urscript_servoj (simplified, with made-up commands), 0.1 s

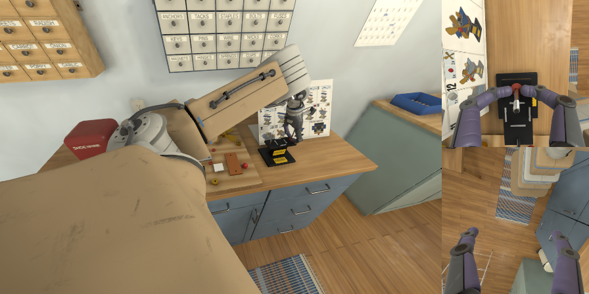R joints 134 27 -94 120 -83 41 95, 295 -182 255, 0 0 -100, 0 100 0, 126, tips 0 -74 146, 0 74 147. L joints 107 4 126 51 64 22 -71, 562 414 97, 24 -4 -97, -21 -98 -1, 12, tips 0 16 131, 0 -13 131. Torso joints 540. Base. Head 65 42. Camera 55 77 521, 31 67 -67, 91 -42 0
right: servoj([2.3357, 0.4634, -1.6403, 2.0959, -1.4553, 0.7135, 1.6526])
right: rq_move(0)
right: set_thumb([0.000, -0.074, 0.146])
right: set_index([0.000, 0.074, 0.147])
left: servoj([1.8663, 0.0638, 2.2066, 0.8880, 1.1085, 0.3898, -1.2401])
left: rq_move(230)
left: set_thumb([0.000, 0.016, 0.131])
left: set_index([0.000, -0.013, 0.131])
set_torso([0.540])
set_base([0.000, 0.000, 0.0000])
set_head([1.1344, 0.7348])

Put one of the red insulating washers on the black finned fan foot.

left: servoj([1.8576, 0.0630, 2.2072, 0.8864, 1.1029, 0.3824, -1.2406])
left: rq_move(255)
left: set_thumb([0.000, 0.013, 0.130])
left: set_index([0.000, -0.009, 0.129])
set_base([0.000, 0.000, -0.0003])
